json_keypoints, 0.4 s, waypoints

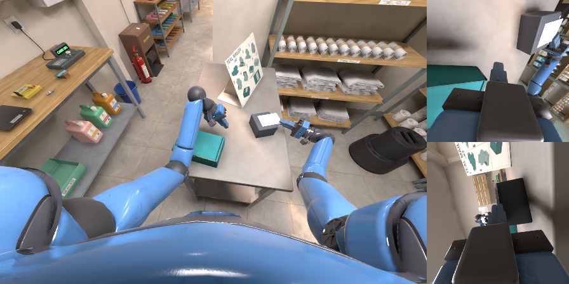R 634 -337 76, 49 87 0, -1 0 -100, 0. L 567 -33 108, 2 -59 -81, -1 -81 59, 0. Base. Camera 100 5 669, 54 3 -84, 6 -100 0
{"right": {"points": [576.0, -442.3, 76.0, 634.3, -337.5, 85.9, 634.2, -337.4, 65.8]}, "left": {"points": [564.1, 37.4, 204.9, 566.5, -41.0, 113.6, 566.8, -24.8, 101.9]}, "base": [0.0, 0.0, 0.000]}

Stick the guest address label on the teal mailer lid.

{"right": {"points": [581.9, -464.8, 109.5, 640.5, -360.0, 119.1, 640.4, -360.0, 99.1]}, "left": {"points": [564.2, 37.1, 205.0, 566.5, -41.3, 113.7, 566.8, -25.1, 101.9]}, "base": [-0.1, 0.0, 0.000]}
